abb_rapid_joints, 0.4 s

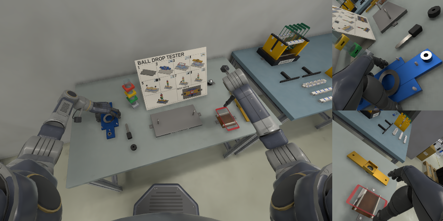R joints 46 46 -66 85 3 -102 89, 534 -355 169, 6 0 -100, 28 -96 2, 96, tips 15 -12 123, 21 106 124, 4 106 125, -13 107 122, -28 104 102. L joints 44 51 -56 29 82 -76 -104, 530 339 16, 0 -2 -100, -28 96 -2, 96, tips 15 12 122, 24 -106 124, 6 -107 125, -10 -40 66, -22 -39 60. Torso joints 685. Base. Head 0 56. Camera 106 0 734, 56 0 -83, 0 -100 0
T_ROB_R: MoveAbsJ [46.1,45.9,-65.8,84.7,3.1,-102.0,88.9], vmax, fine, tool0;
T_ROB_R: g_MoveTo 96.0;
T_ROB_R: Set_thumb [15.0,-12.0,123.1];
T_ROB_R: Set_index [21.1,105.7,124.2];
T_ROB_R: Set_middle [4.0,106.3,125.3];
T_ROB_R: Set_ring [-12.5,106.7,121.6];
T_ROB_R: Set_little [-28.1,104.4,102.2];
T_ROB_L: MoveAbsJ [43.7,51.1,-55.7,29.4,82.2,-76.1,-103.8], vmax, fine, tool0;
T_ROB_L: g_MoveTo 96.0;
T_ROB_L: Set_thumb [14.6,12.2,122.5];
T_ROB_L: Set_index [23.8,-106.0,124.2];
T_ROB_L: Set_middle [6.3,-106.6,125.4];
T_ROB_L: Set_ring [-9.8,-40.4,66.3];
T_ROB_L: Set_little [-21.6,-38.7,59.7];
Set_torso [685.5];
Set_base [0.0,0.0,0.0];
Set_head [0.0,56.0];

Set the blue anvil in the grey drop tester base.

T_ROB_L: MoveAbsJ [43.4,51.2,-55.6,28.8,82.3,-75.9,-104.3], vmax, fine, tool0;
T_ROB_L: g_MoveTo 91.8;
T_ROB_L: Set_thumb [14.6,0.2,124.4];
T_ROB_L: Set_index [23.8,-100.0,125.2];
T_ROB_L: Set_middle [6.3,-100.6,125.4];
T_ROB_L: Set_ring [-9.8,-40.4,66.4];
T_ROB_L: Set_little [-21.4,-38.6,59.6];
Set_base [-0.1,-0.2,0.0];
